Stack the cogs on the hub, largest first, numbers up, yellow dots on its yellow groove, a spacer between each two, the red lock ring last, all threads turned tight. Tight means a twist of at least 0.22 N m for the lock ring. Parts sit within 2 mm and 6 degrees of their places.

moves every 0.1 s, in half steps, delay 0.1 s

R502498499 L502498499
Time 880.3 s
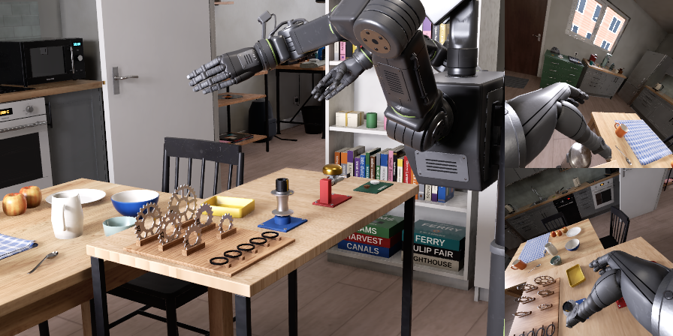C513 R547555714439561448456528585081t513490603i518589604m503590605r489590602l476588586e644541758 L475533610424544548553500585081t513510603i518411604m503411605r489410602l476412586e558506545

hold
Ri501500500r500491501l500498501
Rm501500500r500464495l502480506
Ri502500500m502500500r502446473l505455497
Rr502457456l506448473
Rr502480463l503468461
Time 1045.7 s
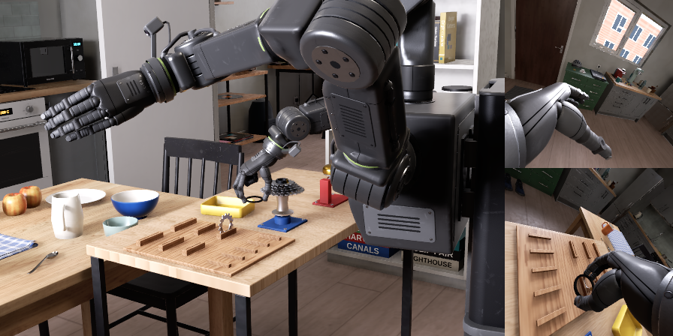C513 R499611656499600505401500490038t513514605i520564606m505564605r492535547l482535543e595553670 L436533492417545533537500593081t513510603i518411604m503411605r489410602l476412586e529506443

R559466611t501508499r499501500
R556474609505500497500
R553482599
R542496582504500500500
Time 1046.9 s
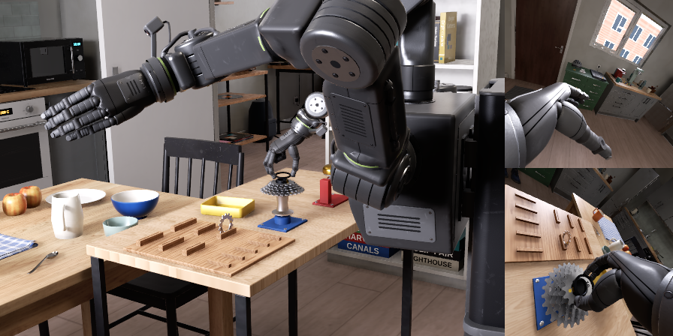C513 R517606690500600509400501490038t513514605i520564606m505564605r491536547l482535543e610559667 L436533492417545533537500593081t513510603i518411604m503411605r489410602l476412586e529506443

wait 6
R501498497
hold
hold
R501502497
R499506498
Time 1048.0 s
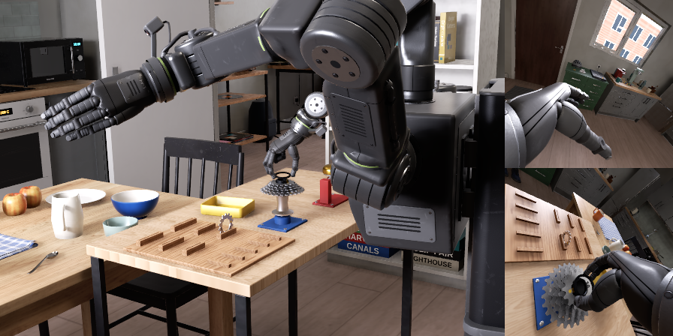C513 R517606690500600510400501490038t513514605i520564606m505564605r491536547l482535543e610559667 L436533492417545533537500593081t513510603i518411604m503411605r489410602l476412586e529506443

R499508498499498503500
R499508498
R501506497
R501504497500500500500
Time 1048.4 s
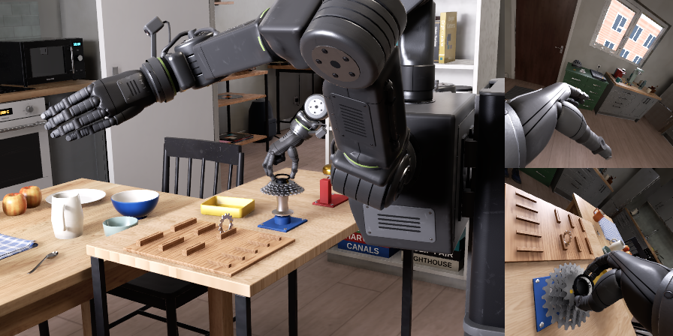C513 R516608690499600510401500489038t513514605i520564606m505564605r491536547l482535543e610559667 L436533492417545533537500593081t513510603i518411604m503411605r489410602l476412586e529506443

R501504497
hold
R502502499
R501500502
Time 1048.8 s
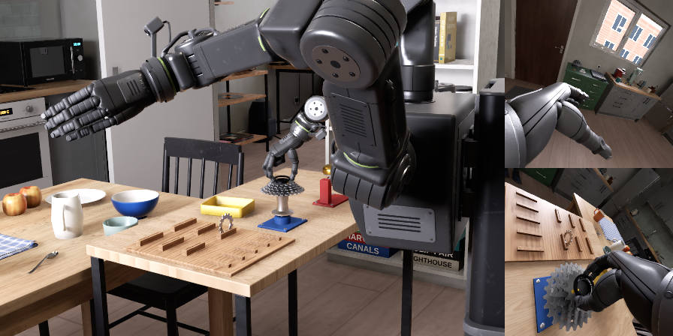C513 R516609690499600509401500489038t513514605i520564606m505564605r491536547l482535543e609559667 L436533492417545533537500593081t513510603i518411604m503411605r489410602l476412586e529506443

R501500502497500499500
R501500502493500499500
R501502502486500498500
R501500502481500498500t500507499i499496499m500497499
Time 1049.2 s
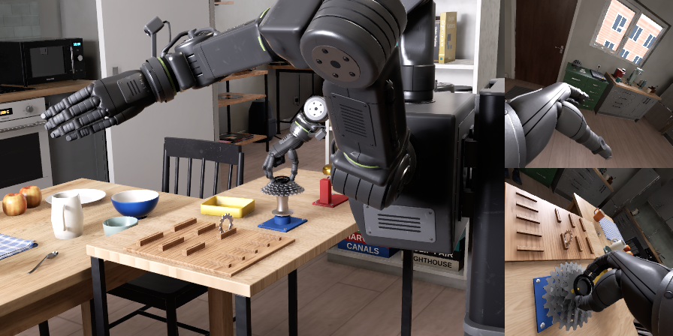C513 R516609690500600507401500489038t513514605i520564606m505564605r491536547l482535543e608558667 L436533492417544533537500593081t513510603i518411604m503411605r489410602l476412586e529506443

Rt500502500i500499500m500499500
R502498499493500499500t500499500i500501500m500501500
Rt500499500i500502500m500501500
Rt500498500i500502500m500502500
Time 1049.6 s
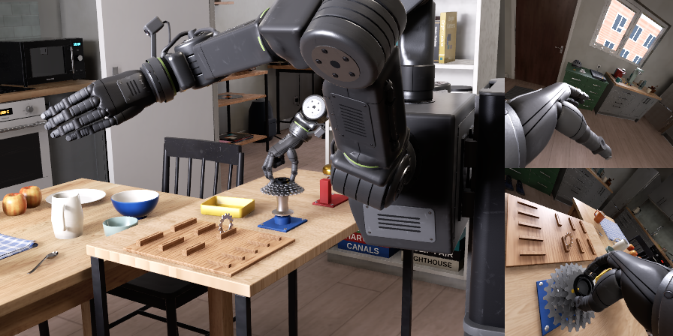C513 R516609690500600499401500489040t513513605i520565606m505565605r491536547l482535543e607558668 L436533492417545533537500593081t513510603i518411604m503411605r489410602l476412586e529506443

Rt500498500i500503500m500503500
Rt500496500i500505500m500504500r500499501l500499501
Ri500504500r500499504
Ri500502500r500499503l501498503
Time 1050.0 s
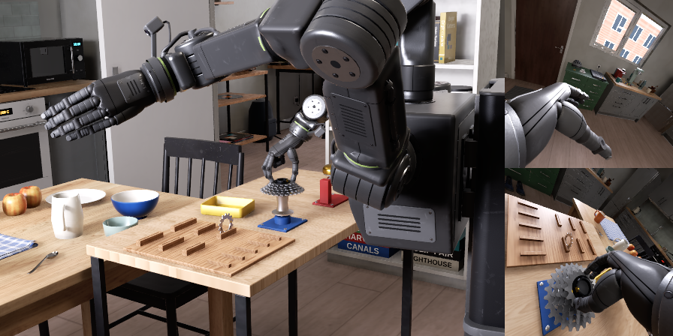C513 R516609690500600499401500489047t513510605i520569605m505569605r491535548l482535544e607558668 L436533492417544533537500593081t513510603i518411604m503411605r489410602l476412586e529506443

Rr500499506l500499502
Rt499500500l501499505
R502492499
R502484499r500500502
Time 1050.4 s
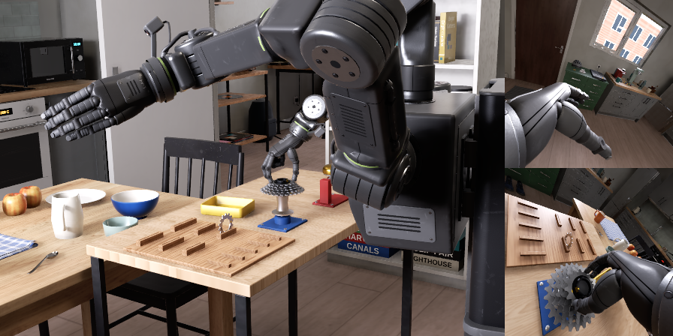C513 R516609690500600499401500489049t513508605i520570605m505570605r491534553l482533547e607558668 L436533492417545533537500593081t513510603i518411604m503411605r489410602l476412586e529506443

R502468499
R501458497
R501466497
R501480497
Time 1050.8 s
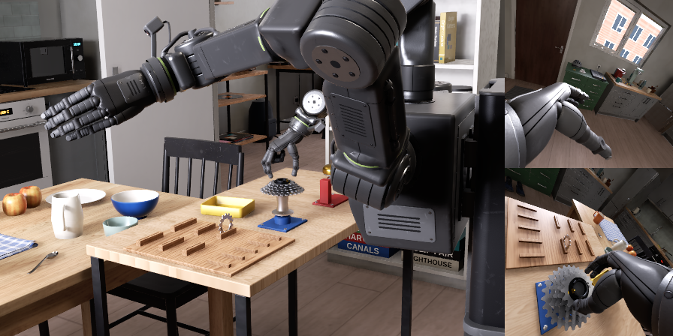C513 R516604690500600499401500489049t512508605i520570605m505570605r491534555l482533550e608557668 L436533492417544533537500593081t513510603i518411604m503411605r489410602l476412586e529506443

hold
hold
hold
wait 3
R489496492494508501500t500505500i500495500m500494500
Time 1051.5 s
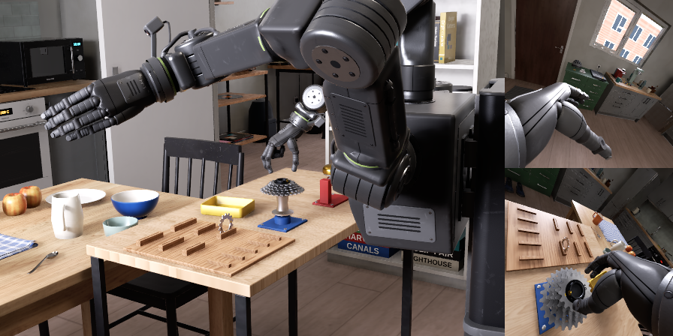C513 R516603690500600499401500489049t512508605i520570605m505570605r491534555l482533550e607557668 L436533492417545533537500593081t513510603i518411604m503411605r489410602l476412586e529506443

R474492484487518505500t500511500i500489500m500489500
R453488470474532507500t500511500i500488500m500488500
R437486460466544508500t500511500m500495500e469484505
R426490453461550511500t500504500i500494500m500495500e463482508
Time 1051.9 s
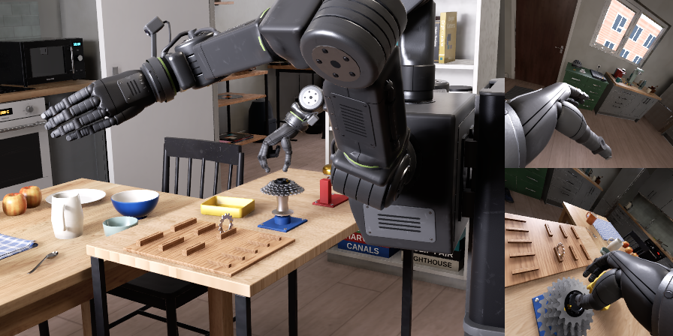C513 R509601686496599487400497505026t512519605i520559606m505558605r491534555l482533550e604556668 L436533492417544533537500593081t513510603i518411604m503411605r489410602l476412586e529506443

R422498453459554512500t500504500e461480507
R421514451459554512500t500503499i499496499m500497499
R423528450459554512500t500502500i500499500m500499500
R431542452463548510500
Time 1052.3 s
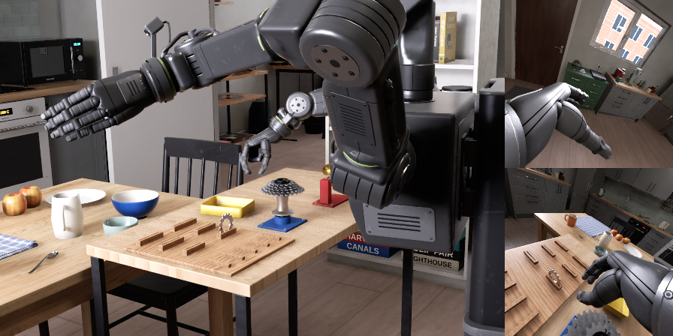C513 R495603678483593467407496538018t513524604i520554605m505555605r491534555l482533550e597553670 L436533492417545533537500593081t513510603i518411604m503411605r489410602l476412586e529506443

R439550455467542510500
R455562465479528506500
R472570472488516504500
R485564480e472520503
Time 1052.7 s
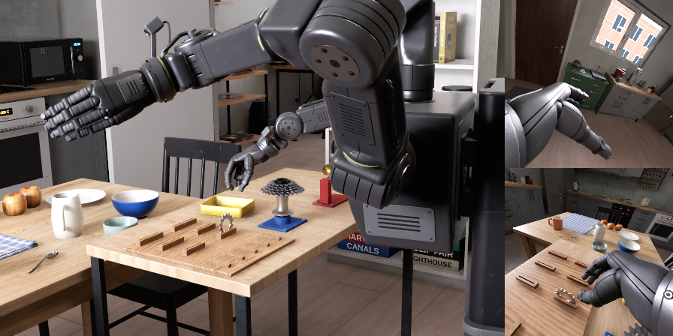C513 R485613671472586457417500555019t512524605i520555606m505556605r491534555l482533550e589553670 L436533492417545533537500593081t513510603i518411604m503411605r489410602l476412586e529506443

R493550486
R496528493
R500512496
hold
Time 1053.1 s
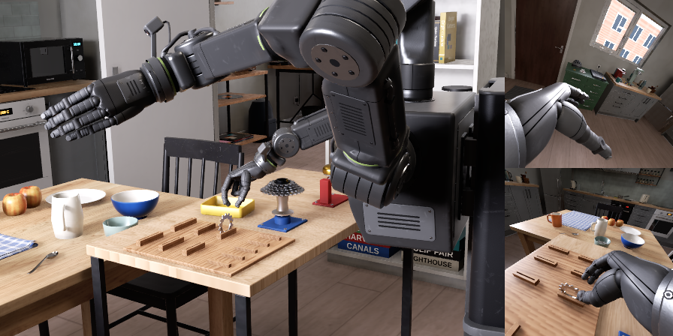C513 R484619669471586457417500556019t512524605i520555606m505556605r491534555l482533550e586556671 L436533492417544533537500593081t513510603i518411604m503411605r489410602l476412586e529506442

hold
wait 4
R498506496
R495516491
R494526488
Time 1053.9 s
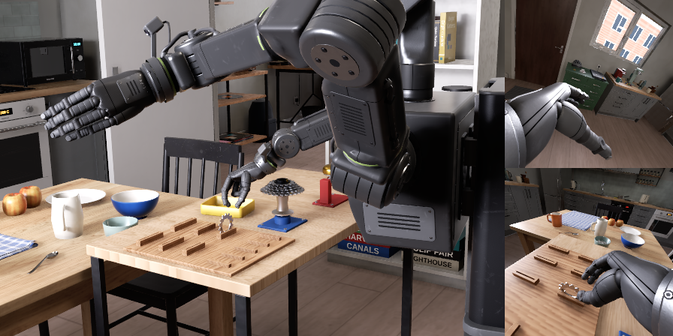C513 R484620669471586457417500556019t512524605i520555606m505556605r491534555l482533550e586556671 L436533492417545533537500593081t513510603i518411604m503411605r489410602l476412586e529506443

R493528486
R493526486
R495520489
R496510493
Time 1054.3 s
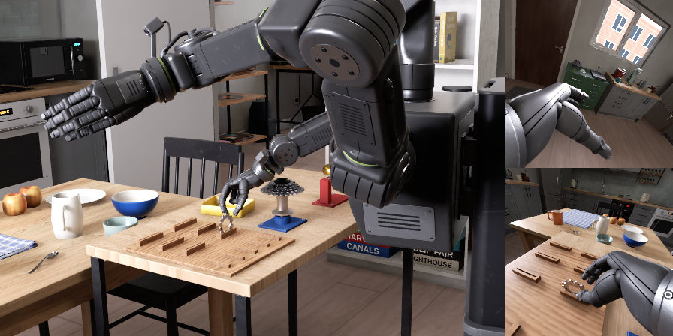C513 R482625667471586457417500556019t512524605i520555606m505556605r491534555l482533550e583557671 L436533492417545533537500593081t513510603i518411604m503411605r489410602l476412586e529506443

hold
hold
hold
Rt500503500i500496500m500497500
Rt500506500i500494500m500495500
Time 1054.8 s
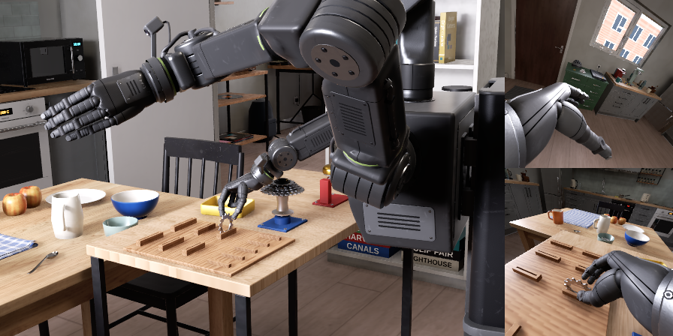C513 R482626666471586457417500556019t512524605i520555606m505556605r491534555l482533550e582557671 L436533492417544533537500593081t513510603i518411604m503411605r489410602l476412586e529506442

Ri500494500m500495500
Rt500506500i500493500m500495500
Rt500506500i500494500m500495500
Rt500506500i500493500m500495500
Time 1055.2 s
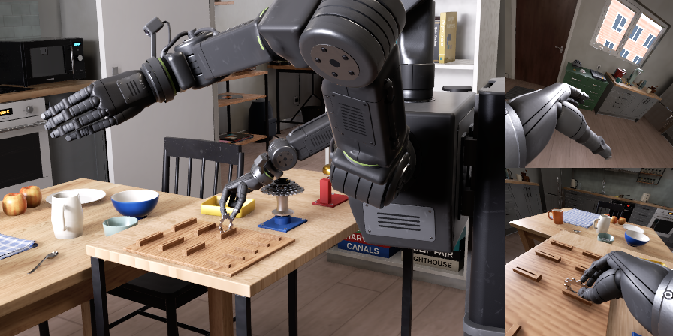C513 R482626666471586457417500556007t513529605i520548606m505550605r491534555l482533550e582557671 L436533492417545533537500593081t513510603i518411604m503411605r489410602l476412586e529506442

Rt500506500m500495500
Rt500502499i499497499
Rt501514494i497493497m500495497r500500499
Rt503525487i496487494m499491493r500500497l500500498
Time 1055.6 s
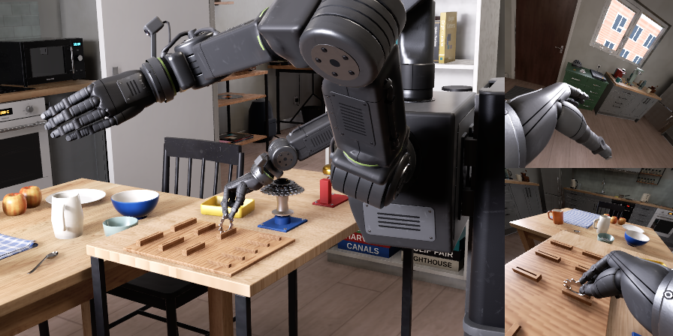C513 R482626666471586457417500556000t512533605i521544606m505545606r491534555l482533550e582557671 L436533492417544533537500593081t513510603i518411604m503411605r489410602l476412586e529506443

Rt505532481i495484492m499487491
Rt505530483i495483492
Rr500500498l501500498
R502492499m500488493r500500498
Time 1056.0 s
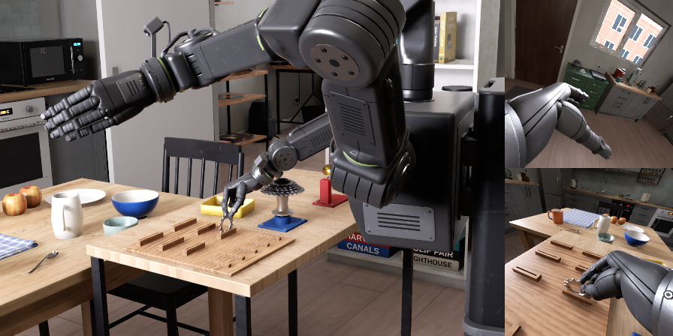C513 R482626666471586457417500556000t513535604i521543606m504544604r491534553l482533548e582557671 L436533492417545533537500593081t513510603i518411604m503411605r489410602l476412586e529506442

R502482499i495483491r500500498l501501498
R504460500498502501500
R507436501496504500500r500500498l500500498
R511410503493508499500
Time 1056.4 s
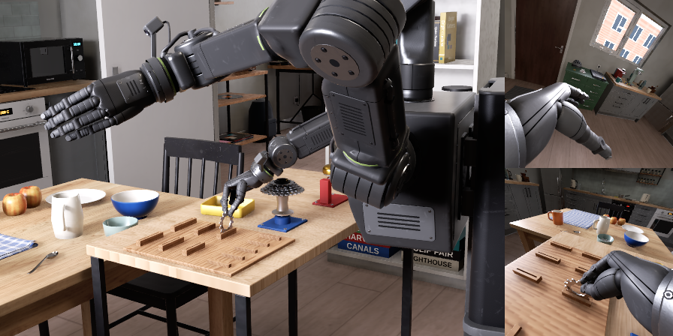C513 R482624667471586457417500556000t513535604i520543606m506544604r492534551l483534546e583557671 L436533492417545533537500593081t513510603i518411604m503411605r489410602l476412586e529506442

R514394506489514497500
R521400510482522496500i495484492r500501498l500501499
R526416516474528493500
R534444523466538491500
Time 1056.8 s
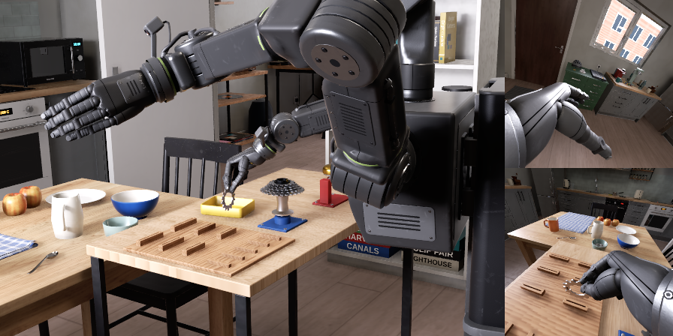C513 R484607668469583455422505562000t512535604i520543605m506544604r492534549l482533544e590554670 L436533492417544533537500593081t513510603i518411604m503411605r489410602l476412586e529506442

R541464526461544489500
R546476528458548488500
R546480528458550488500
R546480528458550488500
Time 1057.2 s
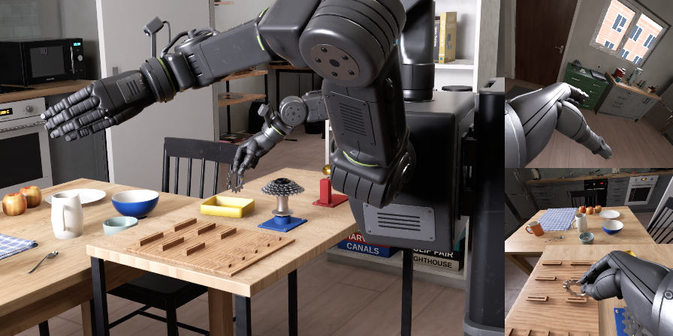C513 R490599672461574446440524576000t512535604i521543605m506544604r492534548l482534544e597554670 L436533492417545533537500593081t513510603i518411604m503411605r489410602l476412586e529506443

R546480528457550486500
R548482527457550486500
R547480525457550486500
R547484525458550488500
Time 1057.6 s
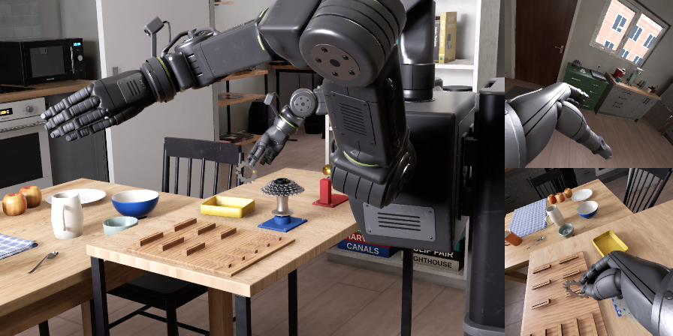C513 R498595677447562442471551581000t512535604i521543605m506544604r492534548l482534544e604556668 L436533492417545533537500593081t513510603i518411604m503411605r489410602l476412586e529506443

R545486526458550488500
R545496526458552488500
R547506525457550486500
R546514524457550486500
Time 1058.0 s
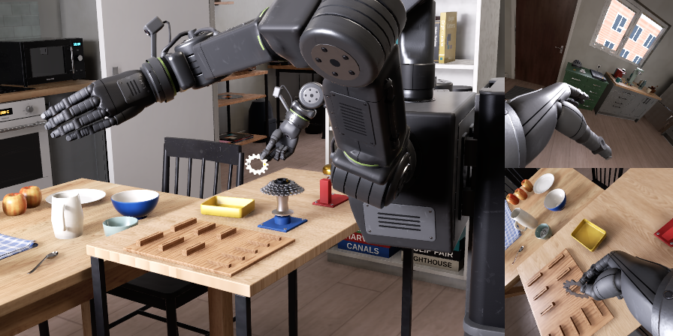C513 R506593682433551446499572569000t512535604i521543605m506544604r492534548l482534544e609557667 L436533492417544533537500593081t513510603i518411604m503411605r489410602l476412586e529506443

R546516524458550488500
R546516524458550488500
R546516524458550488500
R546516524457550486500
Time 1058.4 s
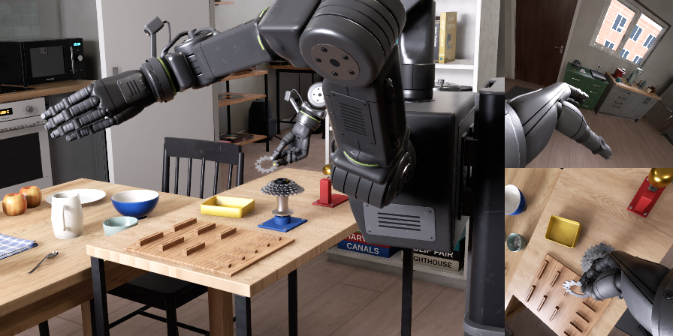C513 R512596686423544454520585549000t512535604i521543605m506544604r492534548l482534544e612558666 L436533492417545533537500593081t513510603i518411604m503411605r489410602l476412586e529506443

R543518523458550488500e516512492
R540522520462544488500e514514493
R533524517469536491500e510512493
R521526510481524494500e506506495
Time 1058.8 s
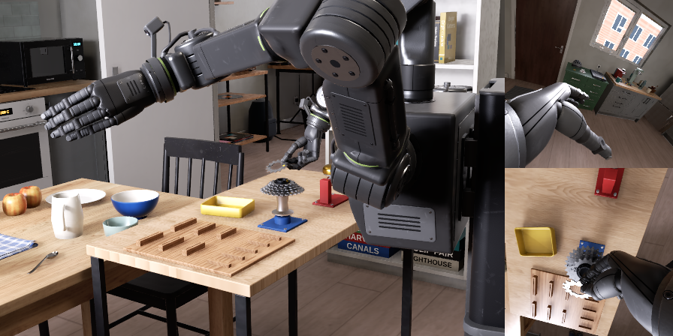C513 R520600691414540469538592514000t512535604i521543605m506544604r492534548l482534544e616561665 L436533492417545533537500593081t513510603i518411604m503411605r489410602l476412586e529506443

R511524503e504504498
R504516498497504499500
Rt506530483r500501499l500501499
hold
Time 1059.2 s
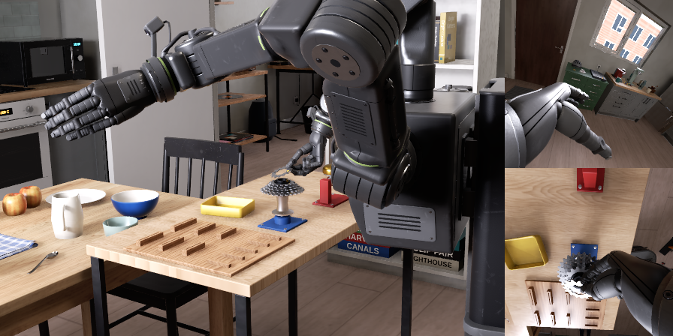C513 R522603693412540474540592506000t512535604i521543605m506544604r492534548l482534544e616561664 L436533492417545533537500593081t513510603i518411604m503411605r489410602l476412586e529506443

hold
R502498499
hold
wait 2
R501502497496504500500
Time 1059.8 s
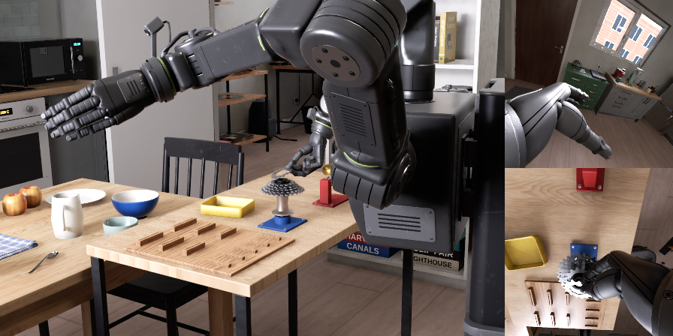C513 R522604693412540473540592505000t513535604i521543605m506544604r492535547l482535543e616561664 L436533492417545533537500593081t513510603i518411604m503411605r489410602l476412586e529506443

R500508496491506500500
R500510496487510500500
R501512497487510502500
R501510497
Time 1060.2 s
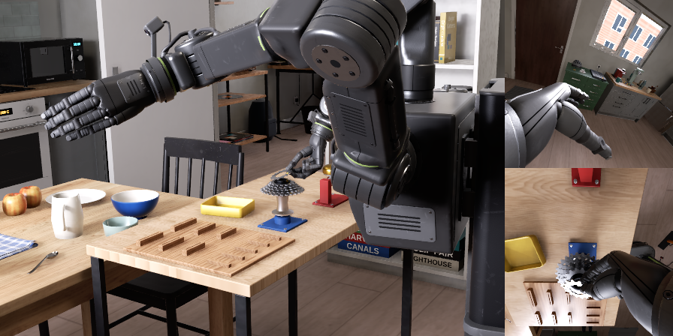C513 R522605692411538475540592498000t513535604i521543605m506544604r492535547l482535543e616561664 L436533492417545533537500593081t513510603i518411604m503411605r489410602l476412586e529506443

R503508496
R503504496
hold
hold
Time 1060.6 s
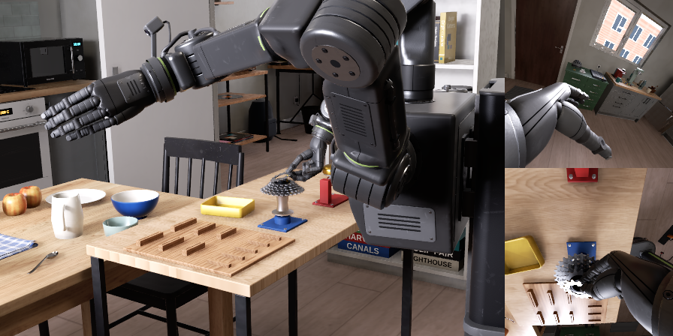C513 R522606692410537476539592496000t513535604i521543605m506544604r492535547l482535543e616561664 L436533492417544533537500593081t513510603i518411604m503411605r489410602l476412586e529506443

hold
Rt503516493i497492497m498493497
Rt500501500i500499500m500499500
Rt500499500i500501500m500501500
Rt500499500i500502500m501502500
